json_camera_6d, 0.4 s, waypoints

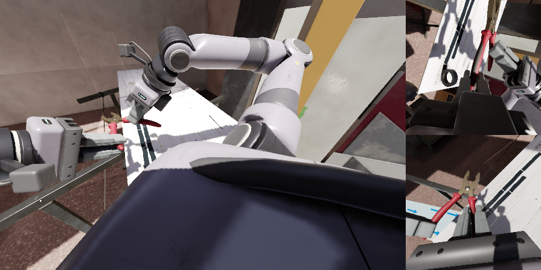R -186 -50 373, -65 54 54, 17 -60 78, 13. L -192 21 302, 49 -3 87, 36 -90 -24, 16. Camera 1312, 0 -80 -60
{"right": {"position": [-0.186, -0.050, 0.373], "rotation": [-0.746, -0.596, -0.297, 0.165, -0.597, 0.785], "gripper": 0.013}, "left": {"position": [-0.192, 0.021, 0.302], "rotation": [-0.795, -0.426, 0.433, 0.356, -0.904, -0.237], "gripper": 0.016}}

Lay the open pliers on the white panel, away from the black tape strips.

{"right": {"position": [-0.186, -0.051, 0.373], "rotation": [-0.745, -0.596, -0.300, 0.161, -0.597, 0.786], "gripper": 0.000}, "left": {"position": [-0.192, 0.021, 0.302], "rotation": [-0.796, -0.425, 0.431, 0.355, -0.904, -0.236], "gripper": 0.050}}
